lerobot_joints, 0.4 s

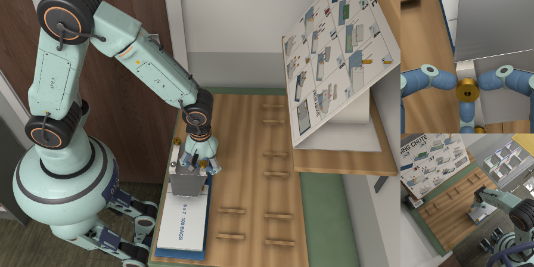R joints 0 14 123 0 36 -140, 379 0 98, 0 0 -100, -76 65 0, 27, tips 0 -22 133, 18 11 132, -19 11 133. Torso joints 271. Base. Camera 482 -574 932, -12 64 -76, 99 11 -6
{"j1.pos": 0.1, "j2.pos": 13.8, "j3.pos": 122.6, "j4.pos": 0.2, "j5.pos": 35.6, "j6.pos": -139.7, "grip.pos": 19, "thumb_x.pos": 0.0, "thumb_y.pos": -21.5, "thumb_z.pos": 132.6, "index_x.pos": 18.2, "index_y.pos": 10.8, "index_z.pos": 132.4, "middle_x.pos": -18.8, "middle_y.pos": 10.6, "middle_z.pos": 133.1, "t1.pos": 270.7, "forward.pos": 0.0, "left.pos": 0.0, "turn_left.pos": 0.0}

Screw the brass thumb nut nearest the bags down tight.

{"j1.pos": -0.1, "j2.pos": 13.6, "j3.pos": 122.9, "j4.pos": -0.2, "j5.pos": 35.1, "j6.pos": -164.0, "grip.pos": 4, "thumb_x.pos": 0.0, "thumb_y.pos": -15.5, "thumb_z.pos": 132.6, "index_x.pos": 14.2, "index_y.pos": 7.8, "index_z.pos": 132.4, "middle_x.pos": -13.8, "middle_y.pos": 7.6, "middle_z.pos": 132.1, "t1.pos": 270.7, "forward.pos": 0.0, "left.pos": 0.0, "turn_left.pos": 0.0}
